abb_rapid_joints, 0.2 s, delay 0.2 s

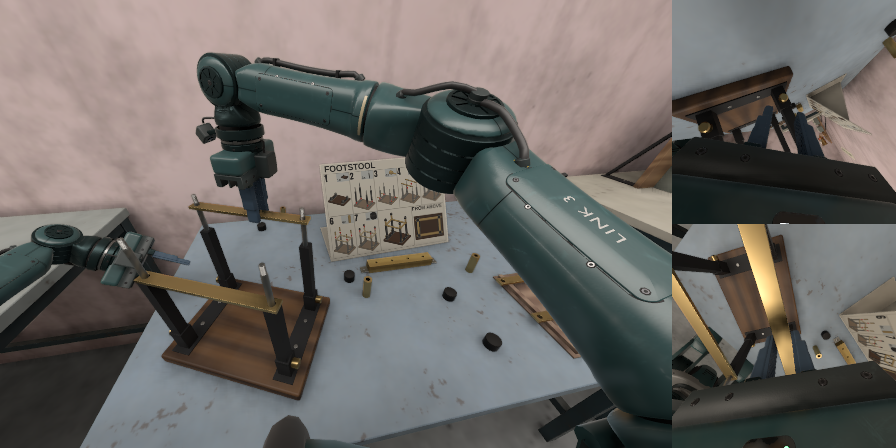R joints 111 -5 -93 53 109 -98 -7, 505 64 281, 0 0 -100, 92 -40 0, 21. L joints 64 50 -62 59 127 -80 50, 562 282 106, 8 -81 -58, 75 -33 57, 31. Torso joints 275. Base. Head -10 34. Camera 117 -16 501, 82 -14 -56, -17 -98 0
T_ROB_R: MoveAbsJ [110.7,-5.2,-92.8,53.3,109.5,-98.3,-6.8], vmax, fine, tool0;
T_ROB_R: g_MoveTo 21.4;
T_ROB_L: MoveAbsJ [63.6,50.2,-61.5,58.5,126.8,-80.1,49.8], vmax, fine, tool0;
T_ROB_L: g_MoveTo 31.1;
Set_torso [274.9];
Set_base [0.0,0.0,0.0];
Set_head [-10.0,34.0];

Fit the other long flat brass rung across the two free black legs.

T_ROB_R: MoveAbsJ [107.2,-3.4,-95.9,58.7,108.3,-92.9,-4.6], vmax, fine, tool0;
T_ROB_R: g_MoveTo 0.4;
T_ROB_L: MoveAbsJ [63.6,50.3,-61.5,58.6,126.8,-80.1,49.8], vmax, fine, tool0;
Set_head [-9.9,34.1];
